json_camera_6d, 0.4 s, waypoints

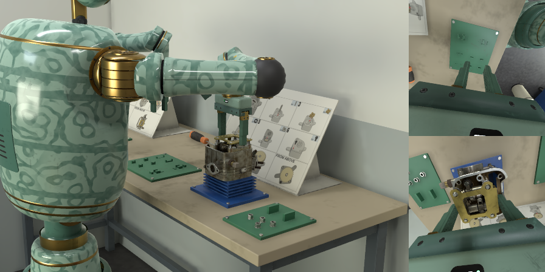R 79 3 1665, 0 96 26, -58 -22 78, 83. L -142 -89 1853, -1 96 27, -81 14 -56, 30. Base. Camera 606, 1 -97 -26
{"right": {"position": [0.079, 0.003, 1.665], "rotation": [-0.813, 0.152, -0.562, -0.582, -0.216, 0.784], "gripper": 0.083}, "left": {"position": [-0.142, -0.089, 1.853], "rotation": [0.582, 0.223, -0.782, -0.813, 0.144, -0.564], "gripper": 0.030}, "base": [0.000, 0.000, 0.000]}

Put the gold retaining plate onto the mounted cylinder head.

{"right": {"position": [0.079, 0.013, 1.667], "rotation": [-0.813, 0.152, -0.562, -0.582, -0.216, 0.784], "gripper": 0.073}, "left": {"position": [-0.142, -0.089, 1.853], "rotation": [0.583, 0.221, -0.782, -0.813, 0.145, -0.564], "gripper": 0.030}, "base": [0.000, 0.000, 0.000]}
